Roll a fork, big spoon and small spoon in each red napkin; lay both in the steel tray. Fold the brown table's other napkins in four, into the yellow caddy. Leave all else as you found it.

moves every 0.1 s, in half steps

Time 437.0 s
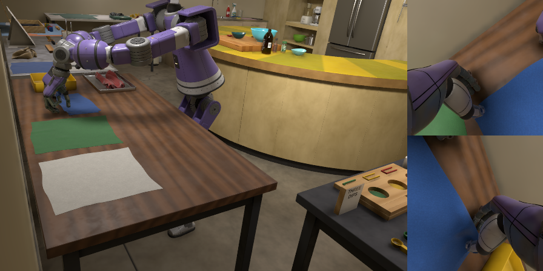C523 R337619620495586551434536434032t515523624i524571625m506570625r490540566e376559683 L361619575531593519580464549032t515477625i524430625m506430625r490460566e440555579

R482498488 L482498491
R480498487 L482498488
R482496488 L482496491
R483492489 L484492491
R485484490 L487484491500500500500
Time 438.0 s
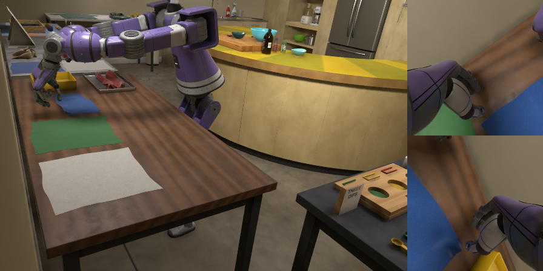C523 R330610616495586551434536434032t515523624i524571625m506570625r490540566e378553675 L354610571531593519580464549032t515477625i524430625m506430625r490460566e433550585

R500482500 L501482498
R500494500501500498500
hold
hold
R506494497496492500500t500497500i500503500m500503500 L509494500499508502500t500502500i500497500m500498500
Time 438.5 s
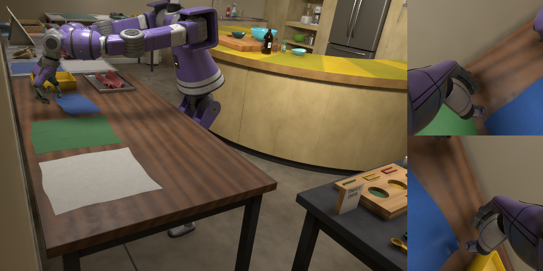C523 R330608616496586551434536434032t515523624i524571625m506570625r490540566e378552675 L354608571531593519580464549032t515477625i524430625m506430625r490460566e433549585

R514486494492486498500t500491500i500508500m500509500 L519486499500518504500t500508500i500492500m500492500
R520480493490480497500i500508500 L529480497499526506500t500509500i500491500m500491500e545496449
R525478488488476496500e480494537 L533476497498532508500m500494500e553494447
R527478487488474496500 L536476497499534511500
R527476487487474495500 L538476498500534509500
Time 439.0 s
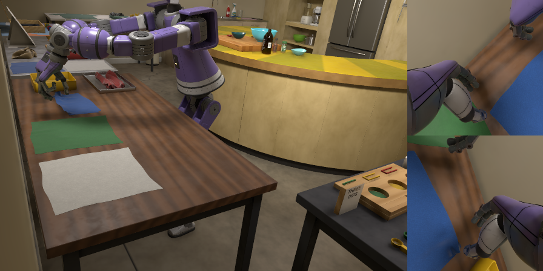C523 R334604613490590543447532421049t515515624i524579625m506579625r490540566e373551684 L360603570528595511590470531049t515485625i524421625m506421625r490460566e445549573

R529482488487474495500 L538480500500532509500
R526482489487474495500 L538480500500534509500
R527484487488474496500 L539482498500534509500
R530486487488474496500 L539484498498534508500
R530490487487474495500 L538488500498534508500
